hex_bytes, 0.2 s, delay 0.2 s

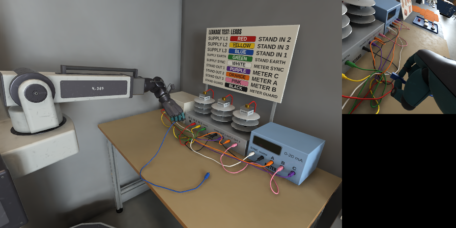R 49 424 928, 23 94 26, 60 7 -80, 0, tips 18 37 104, 19 58 103, 7 32 70, -8 29 63, -17 31 56. Base. Camera 557, 0 38 92, 100 -1 0

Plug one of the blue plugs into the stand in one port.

7F88387F3800800800FFF800800800800800800800800800800800800800800800817837800
